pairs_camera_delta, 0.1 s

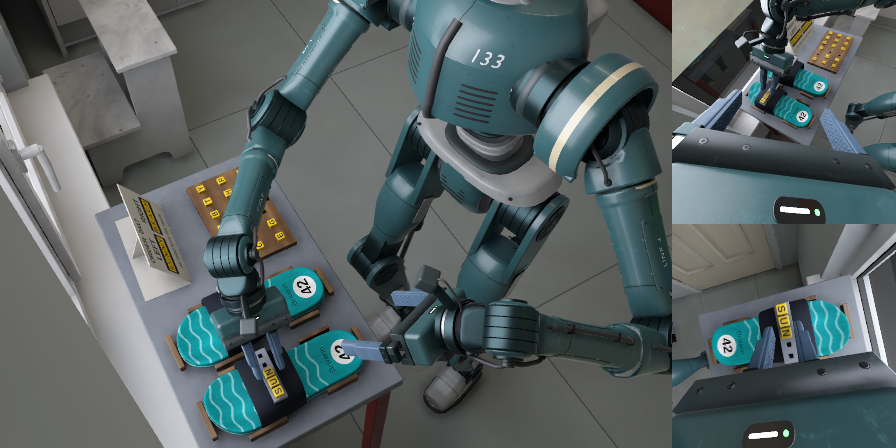R -109 227 1142, 23 86 45, -89 38 -27, 27. L 56 135 980, -71 5 70, 60 -47 64, 110. Base. Camera 1179, 1 -56 -83

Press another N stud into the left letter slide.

R: position x=-3 y=-32 z=+0 | L: position x=+0 y=+0 z=+0 | base forward=+0 left=+0 turn_left=+0.0
